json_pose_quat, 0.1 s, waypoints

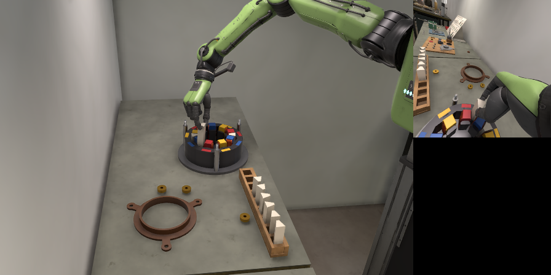R 433 -475 146, -8 23 -97, 88 47 4, 6, tips 14 32 124, 16 62 125, 7 45 63, -10 43 56. Base. Camera 859 512 725, -35 -79 -50, -92 40 2
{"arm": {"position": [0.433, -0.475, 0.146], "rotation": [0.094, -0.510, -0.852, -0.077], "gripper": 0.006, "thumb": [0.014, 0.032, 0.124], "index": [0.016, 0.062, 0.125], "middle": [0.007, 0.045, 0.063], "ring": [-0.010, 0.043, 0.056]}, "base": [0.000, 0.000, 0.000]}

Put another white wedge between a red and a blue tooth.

{"arm": {"position": [0.433, -0.475, 0.101], "rotation": [0.096, -0.516, -0.848, -0.076], "gripper": 0.000, "thumb": [0.021, 0.071, 0.104], "index": [0.023, 0.023, 0.103], "middle": [0.007, 0.044, 0.063], "ring": [-0.010, 0.042, 0.056]}}
